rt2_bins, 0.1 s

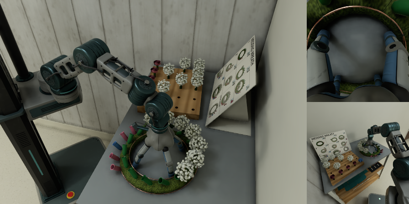R 297 -611 13, 1 -1 -100, 99 -14 1, 160, tips 0 -105 151, 101 0 154, 0 93 157, -96 0 155. Base. Camera -19 -1117 796, 38 66 -65, 86 -51 -2

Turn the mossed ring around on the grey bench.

0 128 128 128 128 128 102 0 128 133 132 128 128 128 128 127 128 128 128 128 128 128 128
